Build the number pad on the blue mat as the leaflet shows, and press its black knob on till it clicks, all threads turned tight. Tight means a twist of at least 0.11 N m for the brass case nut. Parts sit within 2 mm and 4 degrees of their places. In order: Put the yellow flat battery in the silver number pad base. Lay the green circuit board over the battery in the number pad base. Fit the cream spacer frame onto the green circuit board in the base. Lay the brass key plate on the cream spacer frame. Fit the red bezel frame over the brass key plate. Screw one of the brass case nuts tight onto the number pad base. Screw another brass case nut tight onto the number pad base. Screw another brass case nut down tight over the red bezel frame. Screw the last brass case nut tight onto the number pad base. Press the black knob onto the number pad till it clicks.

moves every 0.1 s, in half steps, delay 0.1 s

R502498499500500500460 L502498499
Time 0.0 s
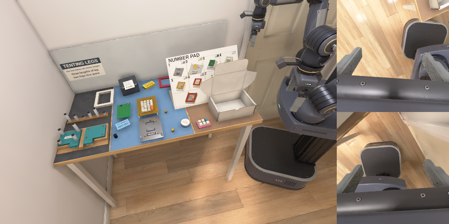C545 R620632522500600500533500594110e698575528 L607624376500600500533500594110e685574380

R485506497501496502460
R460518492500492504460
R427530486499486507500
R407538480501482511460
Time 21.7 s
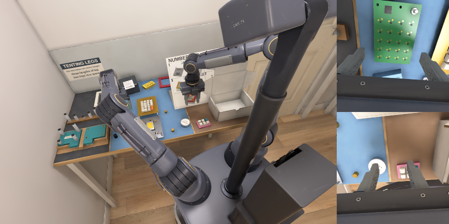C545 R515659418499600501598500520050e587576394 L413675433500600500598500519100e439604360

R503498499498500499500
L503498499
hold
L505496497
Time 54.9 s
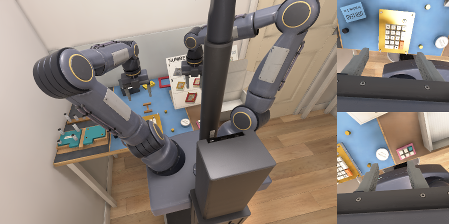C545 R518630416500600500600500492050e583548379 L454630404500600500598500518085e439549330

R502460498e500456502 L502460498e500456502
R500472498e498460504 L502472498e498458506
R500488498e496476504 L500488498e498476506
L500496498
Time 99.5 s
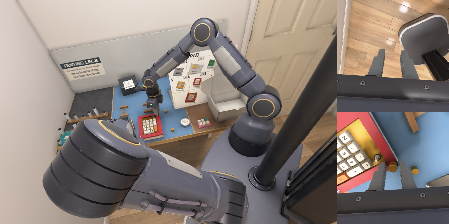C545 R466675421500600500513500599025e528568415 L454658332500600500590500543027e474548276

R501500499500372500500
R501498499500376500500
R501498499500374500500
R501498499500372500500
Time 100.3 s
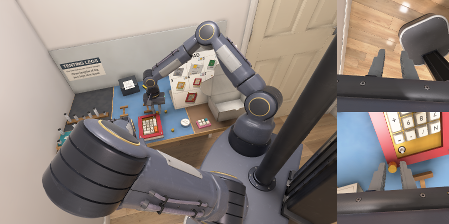C545 R466675421500600500400500493025e534576428 L454658332500600500590500543027e474548276

hold
hold
hold
R501498499499508501500
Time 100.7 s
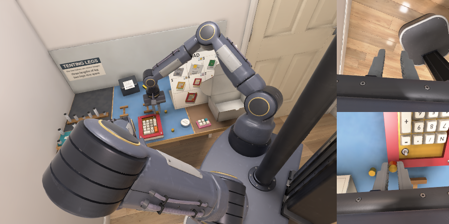C545 R466675421500600500402500479015e534577428 L454658332500600500590500543027e474548276

R501500499499550501500
R501500499500596500500
R501500499500622500500e488484478
R501500499500624500500
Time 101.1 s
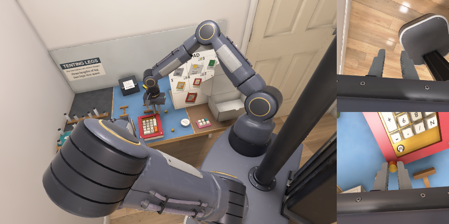C545 R467675421500600499403500524015e533575427 L454658332500600500590500543027e474548276

R501500499500626500500
R500500500500626500500
R500500500501626499500
R500500500501628499500
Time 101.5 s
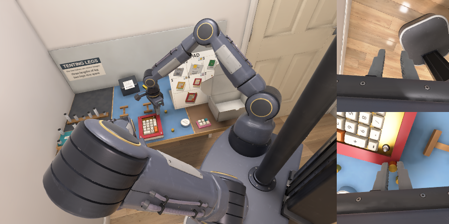C545 R467675421500600500456500590015e531571421 L454658332500600500590500543027e474549276

R500500500500628500500
R500500500501628501500
R500500500501626501500e486488470
R500500500500628500500
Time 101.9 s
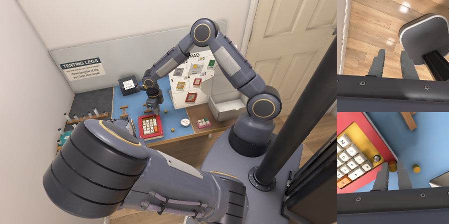C545 R467675421500600500543500590015e528567414 L454658332500600500590500543027e474549276

R500500500500628500500
R500500500500626500500
R500500500503626500500
R500500500501626499500
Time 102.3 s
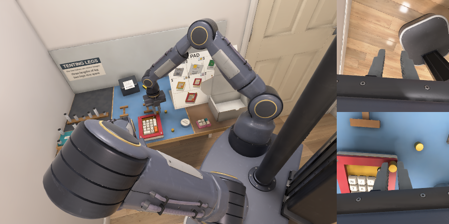C545 R467675421500600500597500523015e524565407 L454658332500600500590500543027e474549276

R500500500500624500500
R500500500500626500500
R500500500501626501500
R500500500503626500500
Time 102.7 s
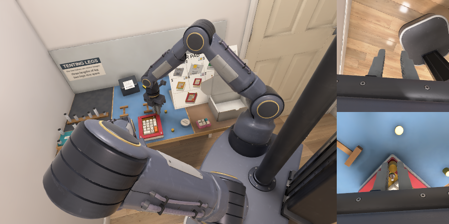C545 R466675421500600500579499438015e520564399 L454658332500600500590500543027e474549276

R501500499501626499500
R501500499500626500500e480506464
R501500499501626501500
R501500499500616500510e475512449
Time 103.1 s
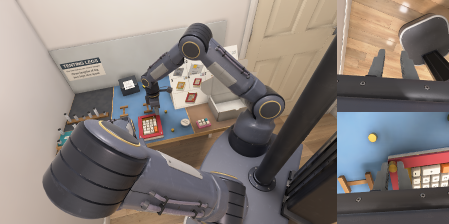C545 R466675421500600500501500400015e516564390 L454658332500600500590500543027e474549276

R501500499500578500509
hold
hold
R504498502500492500500
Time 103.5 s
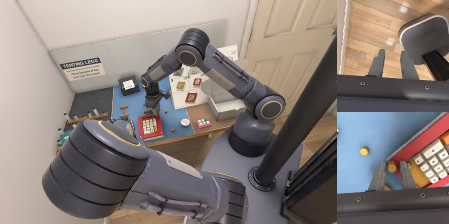C545 R466675420500600499457500410024e513566383 L454659332500600500590500543027e474549276

R503498500500450500500
R503498500500404500500
R503498500500376500500
R501498501501376501500
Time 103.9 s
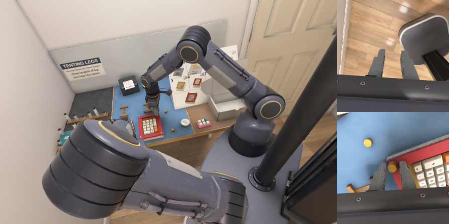C545 R466675420501600500490500401024e514565386 L454658332500600500590500543027e474548276

R503498500500376500500
R503498500500376500500
R503498500500372500500
R501500499500372500500
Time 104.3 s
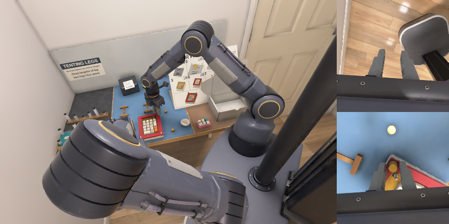C545 R466675421500600500578500437024e518564394 L454658332500600500590500543027e474548276

R501500499500374500500
R501498499500372500500
R503498500500372500500
R503498500499372499500
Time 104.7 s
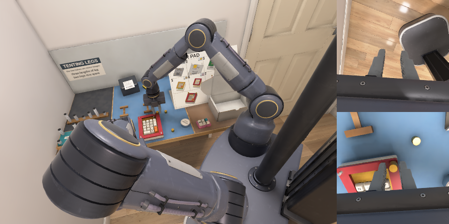C545 R466675421500600501598500521024e522564402 L454658332500600500590500543027e474548276

R503500500499374499500
R501498499500374500500
R501498499499372501500
R501498499500372500500
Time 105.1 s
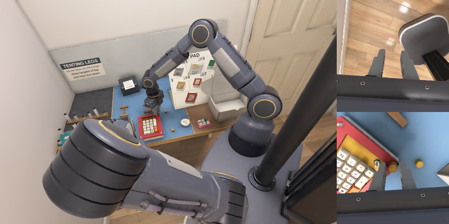C545 R466675421500600500545500589024e526566410 L454658332500600500590500543027e474548276

R503500500500372500500
R501500499500372500500
R503500500500376500500
R501498499500374500500
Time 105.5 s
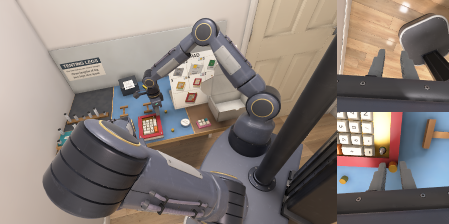C545 R466675421500600500458500591024e529569418 L454658332500600500590500543027e474548276

R501498499500372500500
R501498499500376500500
R503498500500374500500e514528533
R503498500500380500484
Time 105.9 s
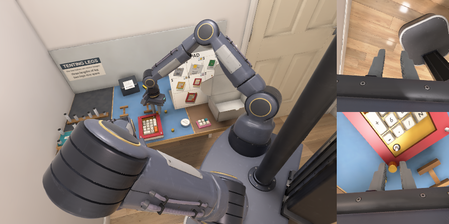C545 R466675421500600500403500525024e532573424 L454658332500600500590500543027e474548276

R503500500500422500500
R501500499500470500500
hold
hold
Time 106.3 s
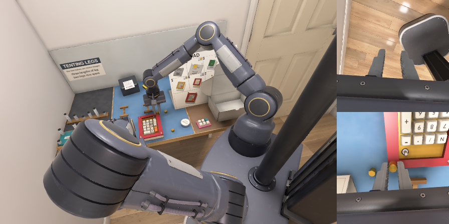C545 R466675421501600500402500479015e534576428 L454658332500600500590500543027e474549276

hold
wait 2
R501498499500550500500
R501498499500600500500
R501498499500624500500
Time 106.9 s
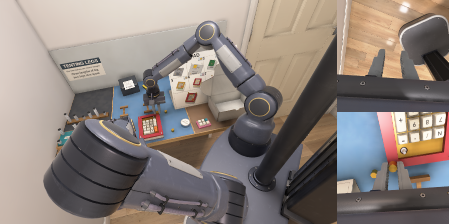C545 R467675421500600500400500501015e533576427 L454658332500600500590500543027e474549276

R501498499501626501500
R501498499501628501500
R500498500500628500500
R500498500500626500500
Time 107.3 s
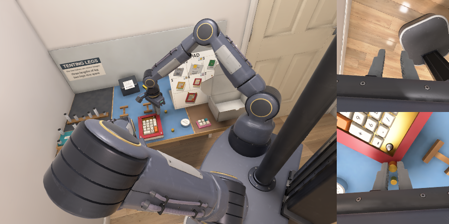C545 R467675421500600500438500578015e531571421 L454658332500600500590500543027e474549276

R500498500500628500500
R500498500500628500500
R500498500500626500500
R500498500501626501500e483488470
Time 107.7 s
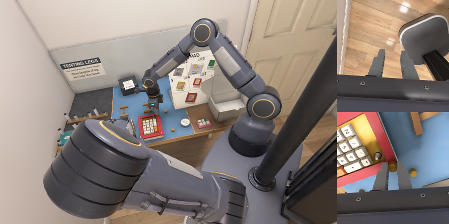C545 R467675421500600500523500597015e528567414 L454658332500600500590500543027e474549276

R500498500501626501500
R500498500500628500500
R500498500500626500500
R500498500501626499500
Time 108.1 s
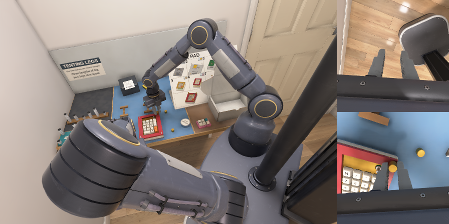C545 R467675421500600500590500543015e524565407 L454659332500600500590500543027e474548276

R500498500501624499500
R500498500500624500500
R500498500501628501500
R500498500503626500500
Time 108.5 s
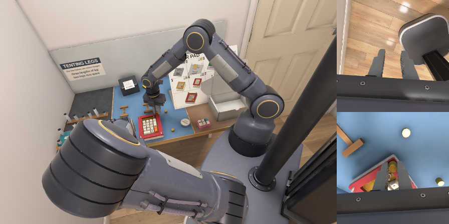C545 R466675421500600499590499457015e520564399 L454658332500600500590500543027e474548276

R501498499501624499500
R501498499500626500500
R501498499501626501500
R501498499501626501500
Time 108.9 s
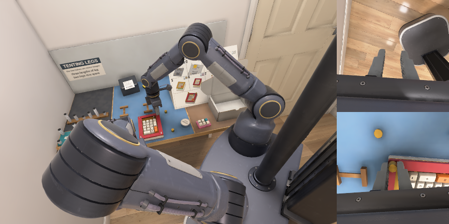C545 R466675421501600500524500403015e516564390 L454658332500600500590500543027e474548276

R501498499500618500510
R501498499500576500509
R501498499500534500500
hold
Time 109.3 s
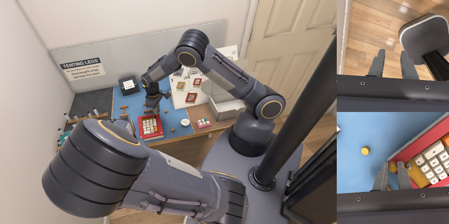C545 R466675421500600500458500409016e512566382 L454658332500600500590500543027e474548276

hold
hold
R503500500500490500500
R503500500500450500500
R503498500500404500500
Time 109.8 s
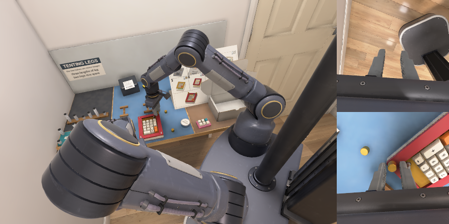C545 R466675420500600500459500409024e512566382 L454659332500600500590500543027e474548276

R503498500500378500500
R501498501500374500500
R501498501500374500500
R503498500500372500500
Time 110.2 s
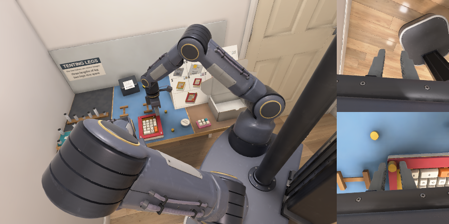C545 R466675420501600500532500405024e516564389 L454659332500600500590500543027e474548276

R503498500499374501500
R503498500499374501500
R503498500500376500500
R501500499500376500500
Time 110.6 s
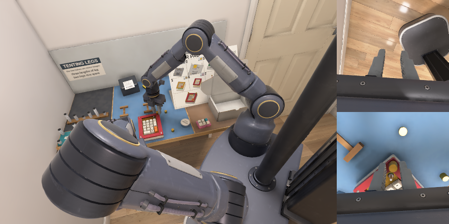C545 R466675421500600500594500467024e520563398 L454658332500600500590500543027e474548276

R501500499500376500500
R503498500500376500500
R503498500500374500500
R503498500500374500500
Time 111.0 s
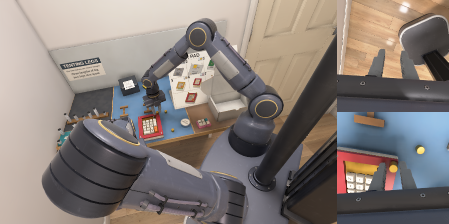C545 R466675421500600500585500552024e524564406 L454658332500600500590500543027e474548276

R501500499500372500500
R501500499500376500500
R501500499500374500500
R503498500500372500500
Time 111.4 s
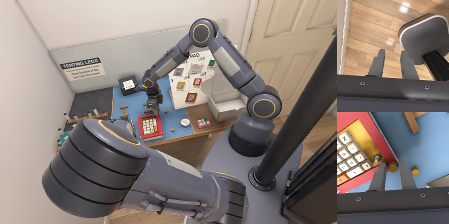C545 R466675421500600500524500597024e527567413 L454658332500600500590500543027e474548276

R503498500500374500500
R503498500500376500500
R501498499500372500500e514528536
R501498499500374500500
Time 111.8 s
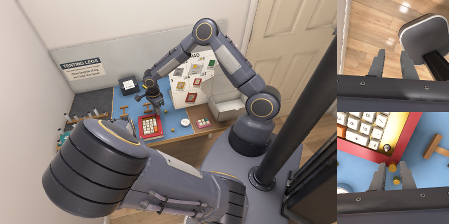C545 R466675421500600500431500572024e530570420 L454658332500600500590500543027e474548276

R501500499500372500500
R501498499500382500484
R503500500500424500500
hold
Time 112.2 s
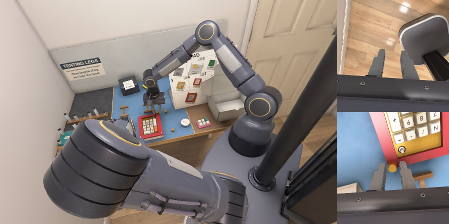C545 R466675421500600500400500502024e533575426 L454658332500600500590500543027e474549275

R501498499
R501498499500500500500
hold
R501498499500508500500
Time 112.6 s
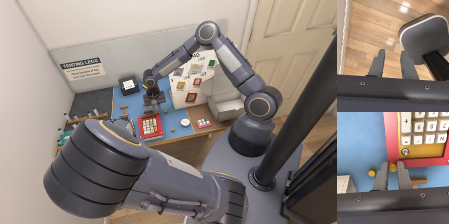C545 R466675421500600500402500479015e533576427 L454658332500600500590500543027e474549276

R501498499500550500500
R501498499500596500500
R500498497500622500500
R500498497500626500500
